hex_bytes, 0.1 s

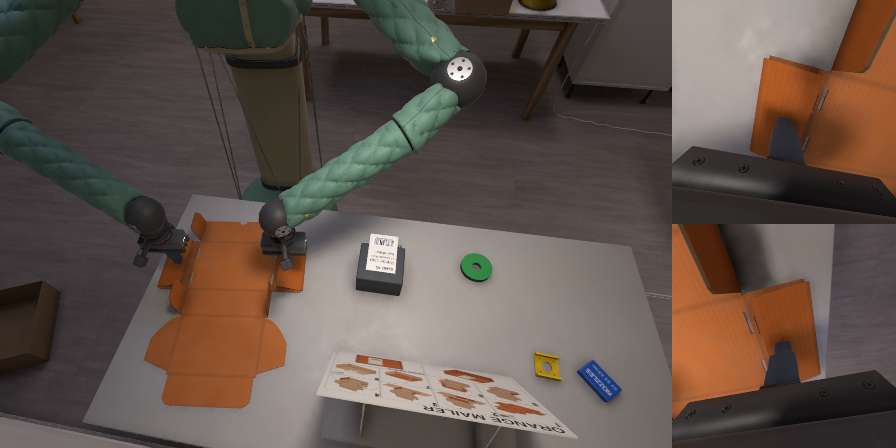R -470 926 527, 0 100 0, -100 0 4, 0. L -154 927 514, 0 100 0, -100 0 3, 0. Base. Camera 959, -2 82 57, 100 3 0

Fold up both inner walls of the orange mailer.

80288F766800800800FD080277C769800800800FFF800800800
